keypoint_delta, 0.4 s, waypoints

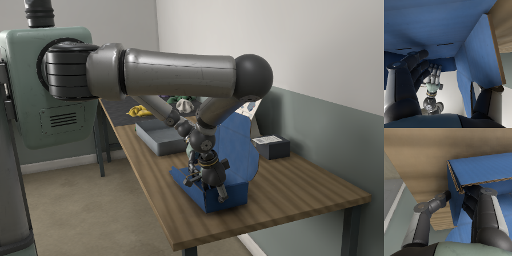R 66 553 1035, 22 95 22, -41 -12 90, 4, tips 0 -1 142, 23 21 144, 0 21 145, -23 21 146. L 38 556 1275, 36 51 -78, 93 -15 33, 82, tips 0 53 146, 23 -46 147, 0 -47 147, -23 -46 147. Base. Camera 1425, -1 29 96, 100 5 0

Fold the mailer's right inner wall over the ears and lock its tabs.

R500500499498499504502500496t500519489i500493498m500492498r500482494 L471458573488497497520497507t500499500i500517500m500519500r500519500 B500500500
